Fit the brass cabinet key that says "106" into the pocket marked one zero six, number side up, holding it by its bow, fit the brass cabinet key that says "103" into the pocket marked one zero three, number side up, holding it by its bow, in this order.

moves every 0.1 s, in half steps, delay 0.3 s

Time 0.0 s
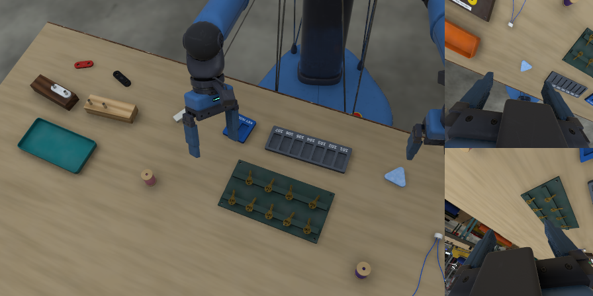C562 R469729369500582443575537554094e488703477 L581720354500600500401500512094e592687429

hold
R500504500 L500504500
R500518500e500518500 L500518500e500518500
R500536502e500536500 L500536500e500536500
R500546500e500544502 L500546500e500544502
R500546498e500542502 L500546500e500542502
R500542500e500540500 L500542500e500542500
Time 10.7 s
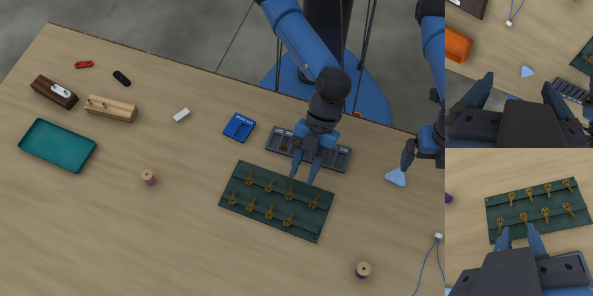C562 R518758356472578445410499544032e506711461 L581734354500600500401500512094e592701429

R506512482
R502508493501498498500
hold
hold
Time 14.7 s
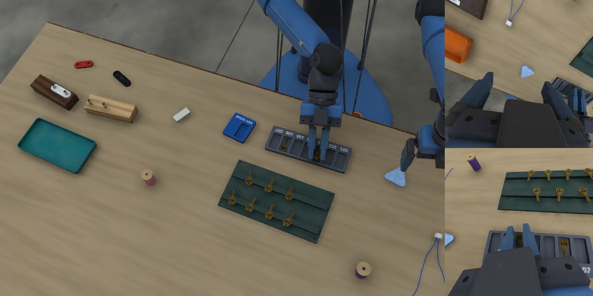C562 R527764376488566426401501516017e497719491 L581734354500600500401500512094e592701429

hold
hold
hold
hold
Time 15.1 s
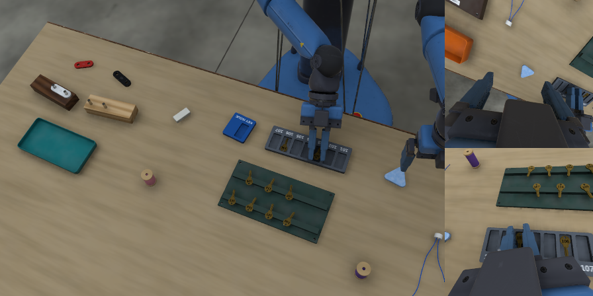C562 R527766377488566426401500516020e497719491 L581734354500600500401500512094e592701429

hold
R500486502503502497512
R501472504507506496500
R500460510512510497500
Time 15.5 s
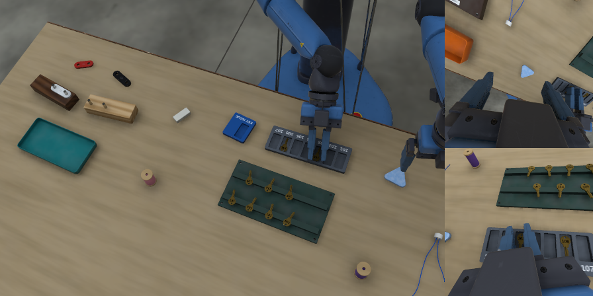C562 R527765377488566426401500516027e497719491 L581734354500600500401500512094e592701429

R501452520516512496500
R500446533517514496500
R501444543517516496500
R503448545517516496500
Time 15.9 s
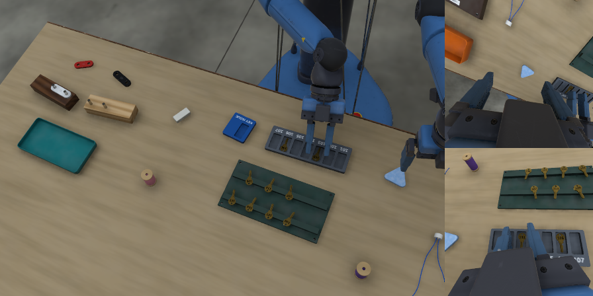C562 R527757379485572432403501523032e497719489 L581734354500600500401500512094e592701429

R501456539517516496500
R501466529514512497500
R501474520510508500500
R500486510
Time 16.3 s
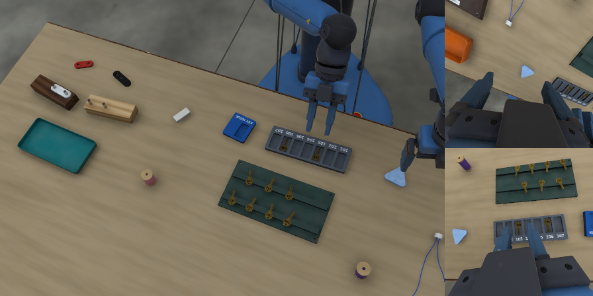C562 R527746388481581444406501534032e499719487 L581734354500600500401500512094e592701429

hold
hold
hold
hold
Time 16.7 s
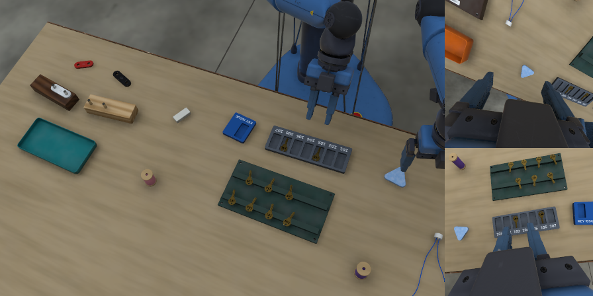C562 R528743391479583448407500537032e500719486 L581734354500600500401500512094e592701429

hold
hold
hold
hold
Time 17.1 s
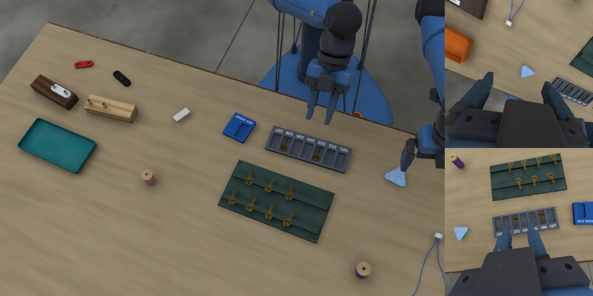C562 R528743391479583448407500537032e500719486 L581734354500600500401500512094e592701429

hold
hold
